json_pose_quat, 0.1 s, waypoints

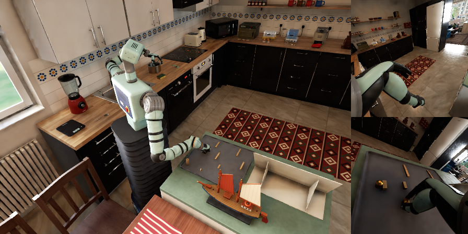R 317 -329 21, 8 19 -98, 92 -39 0, 4, tips 12 28 105, 13 52 106, 5 36 62. L 401 403 479, 0 -57 -82, -100 0 0, 62, tips 13 -2 105, 20 -77 106, 5 -77 106. Base. Camera -430 -1172 1164, 42 69 -58, 82 -56 -7
{"right": {"position": [0.317, -0.329, 0.021], "rotation": [0.058, -0.829, -0.549, -0.087], "gripper": 0.004, "thumb": [0.012, 0.028, 0.105], "index": [0.013, 0.052, 0.106], "middle": [0.005, 0.036, 0.062]}, "left": {"position": [0.401, 0.403, 0.479], "rotation": [0.211, 0.673, -0.676, 0.213], "gripper": 0.062, "thumb": [0.013, -0.002, 0.105], "index": [0.020, -0.077, 0.106], "middle": [0.005, -0.077, 0.106]}, "base": [0.000, 0.000, 0.000]}

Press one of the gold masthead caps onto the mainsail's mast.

{"right": {"position": [0.316, -0.328, 0.021], "gripper": 0.000, "thumb": [0.013, 0.039, 0.101], "index": [0.015, 0.041, 0.102], "middle": [0.005, 0.036, 0.059]}, "left": {"position": [0.401, 0.402, 0.479], "gripper": 0.063}}
